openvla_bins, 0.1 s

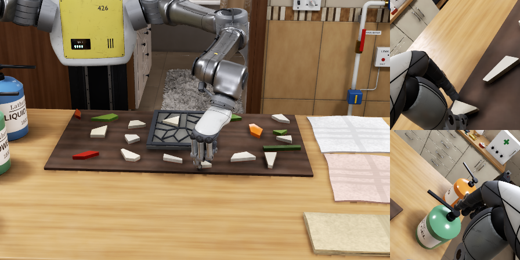R -530 -252 1466, -1 90 43, 13 43 -89, 104, tips 9 -10 133, 25 112 135, 7 113 135, -11 113 131. L 21 83 1469, -2 90 43, 53 -36 77, 11, tips 15 -30 134, 17 -68 135, 7 -48 77, -11 -43 69. Base. Camera 733, 1 -90 -43

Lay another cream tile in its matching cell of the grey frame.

128 128 128 128 128 128 255 128 128 128 128 128 128 128 128 128 128 128 128 128 123 126 128 128 128 0 128 128 128 128 128 128 128 128 127 128 128 127 128 128 128
